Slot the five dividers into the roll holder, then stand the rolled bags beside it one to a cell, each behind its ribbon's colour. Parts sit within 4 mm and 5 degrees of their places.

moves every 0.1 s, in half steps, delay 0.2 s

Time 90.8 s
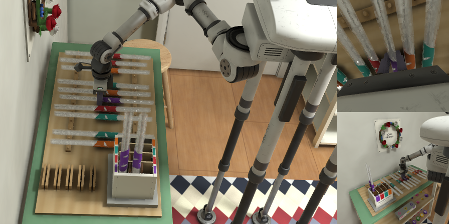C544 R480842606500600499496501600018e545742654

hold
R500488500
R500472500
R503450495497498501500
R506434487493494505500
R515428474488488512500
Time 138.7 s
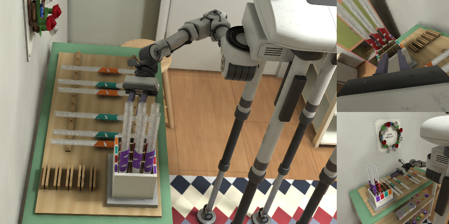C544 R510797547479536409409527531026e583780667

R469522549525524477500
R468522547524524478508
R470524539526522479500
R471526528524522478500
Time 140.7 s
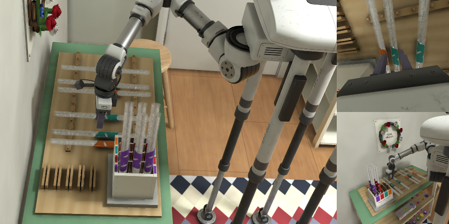C544 R483826561494600492489507599034e529737639

R497504501
R500502500
hold
hold
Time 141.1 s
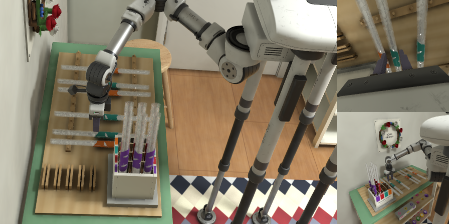C544 R482829560501600499495501600034e524738634

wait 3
R500514500
R498532499
R498554499
R497564501
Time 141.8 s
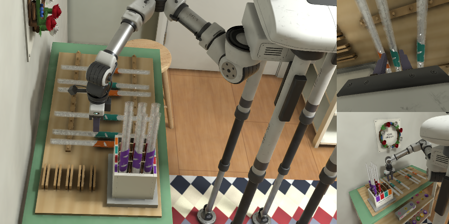C544 R482830560501600499495501600034e524738634

R499554502
R500534500
R500514500
hold
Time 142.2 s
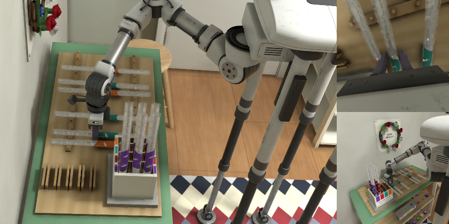C544 R481841560501600499495501600034e522744632

R500500500
R500500500500500500479
hold
hold
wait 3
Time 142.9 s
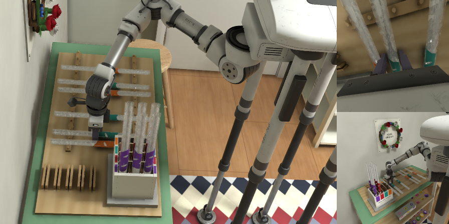C544 R481843560501600499495501600034e521745632

hold
hold
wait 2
R500490500
R500476500
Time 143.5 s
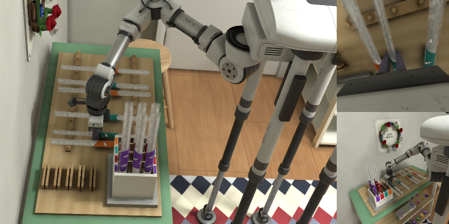C544 R481843560501600499495501600015e521745632

R501456498498498504500
R502440496496496505500
R505432494491492509500
R507430490485486513500
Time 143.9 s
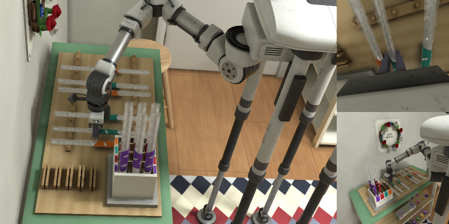C544 R481837560499600499494501600015e522743633

R511434487480482517500
R512438486477478520500
R512442484476476522500
R513444482475474523500
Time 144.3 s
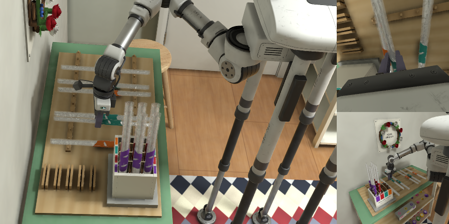C544 R483823558491599488484511598015e530736639

R513444482473476523500
R513442482473476523500
R513442482473476523500
R516442481475476523500
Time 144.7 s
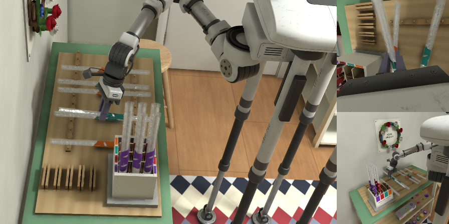C544 R486812555479592468465524591015e541736649

R517442484475476523500
R517440484473476523500
R517440484473474523500
R516440481473474523500
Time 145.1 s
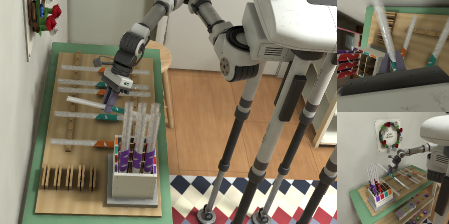C544 R489800551472581449446531578015e551742657

R518440482475476523500
R518440482473476523500
R520440483473476523500
R520438483473474523500
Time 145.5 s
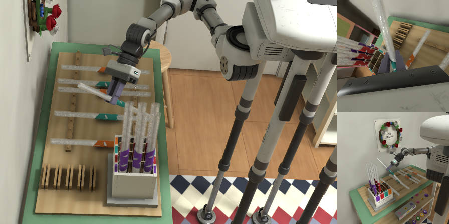C544 R492789548470567432431534564015e560753663

R519438485475476523500
R519438485476476522500
R521440484476476522500
R521438484473474523500
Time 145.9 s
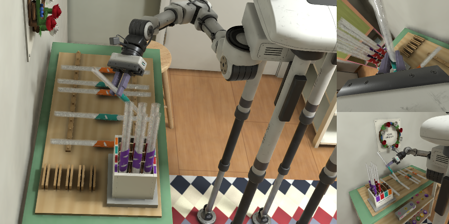C544 R496775545474547416415530543015e564769665

R523438485473474523500
R521438484473474523500
R520444477473476523500
R519452465473476523500
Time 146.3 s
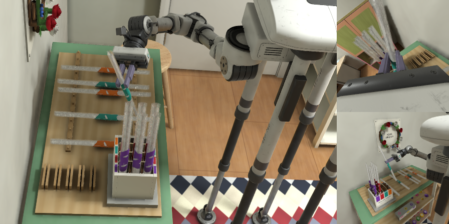C544 R501762542484528405405522522015e562784661

R519464443475476523500
R516474423476478522500
R513488410480482517500
R509498413485486513500
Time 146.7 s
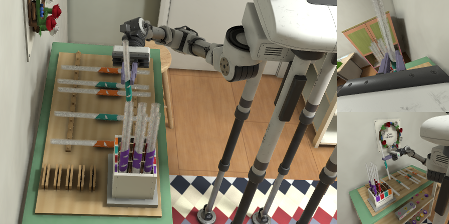C544 R505753533498509400400508503015e555796653

R507502432492492507500
R504502455496496505500
R502502479
hold
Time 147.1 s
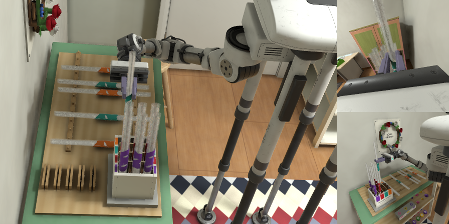C544 R506753518506501400400501494015e543802642

hold
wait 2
R499508502
R499520502
R500544500
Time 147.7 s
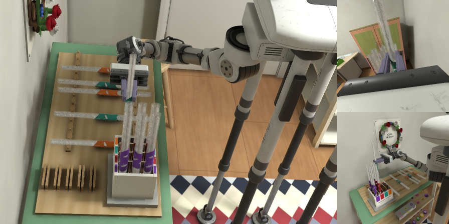C544 R507753516506500400400500494015e541802641

R500566500
R500586500
R500594500
R500596500
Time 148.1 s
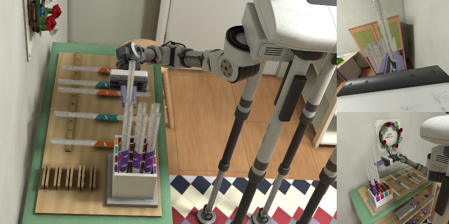C544 R506761516506500400400500494015e545808640

R500592500
R500578500
R500558500
R500534500
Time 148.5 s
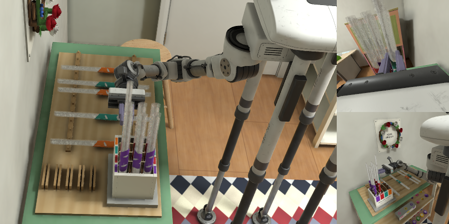C544 R506779517506500400400500494015e556820636

R500516500500500500511
R500506500
hold
hold
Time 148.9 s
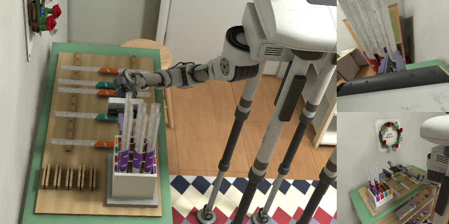C544 R506787516506500400400500494015e561825634

hold
hold
hold
R499498511
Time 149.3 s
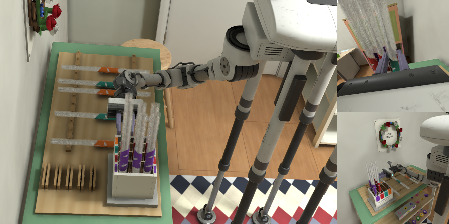C544 R506788517506500400400500494026e561825634

R498498526
R498500550
R497500570
R493502581504502497500
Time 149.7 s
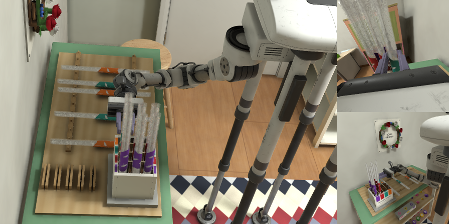C544 R506788519506500400400500494026e562825635

R490504580507506495500
R485510566512512488500
R482516554517516484500
R479520543523520480500
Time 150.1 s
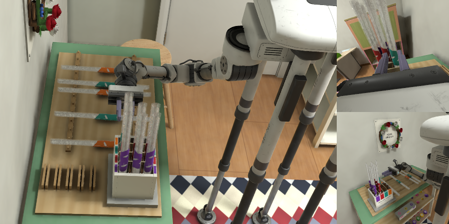C544 R505788533504502400400502496026e570824640

R477522538524524478500
R476522535525524477500
R478522536525524477500
R477520538527524477500
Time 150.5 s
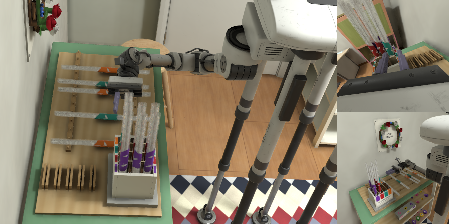C544 R501792543492516402402514511026e575816649

R479522539527526477500
R479522539527526477500
R479522539525526477500
R479520539525524477500
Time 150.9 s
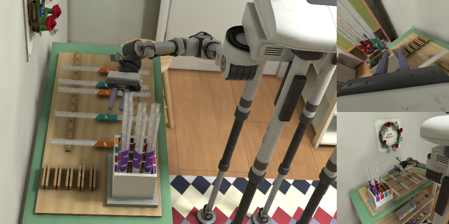C544 R496796550479535409408526531026e576801658

R479522539525524477500
R481522539527524477500
R481524538528526476508
R482528536526526475500
